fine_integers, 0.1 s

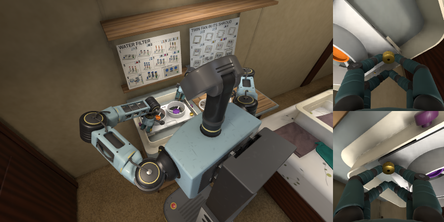R 535 -249 73, 23 26 -94, -74 67 1, 17, tips 18 -17 131, 19 17 131, -19 5 127, -19 -6 127. L 446 68 71, 23 15 -96, -56 83 0, 17, tips 19 17 131, 19 -17 131, -19 -5 127, -19 7 127. Base. Camera -133 283 828, 59 -37 -72, -58 -81 -6
53506,-24903,7304,-11346,25746,2136,1728,1836,-1676,13059,1857,1672,13112,-1857,510,12695,-1857,-640,12692,44580,6750,7131,-8388,27450,1125,1726,1906,1675,13052,1857,-1671,13105,-1857,-477,12695,-1857,675,12739,0,0,0

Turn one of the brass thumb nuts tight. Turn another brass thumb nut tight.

53425,-24960,7330,-11270,25775,1984,270,1839,-365,12552,1857,-514,12173,-1857,-361,12196,-1857,249,12265,44644,6536,7146,-6704,27568,1068,283,1894,401,12528,1857,398,12196,-1857,461,12197,-1857,-230,12224,-5,0,5
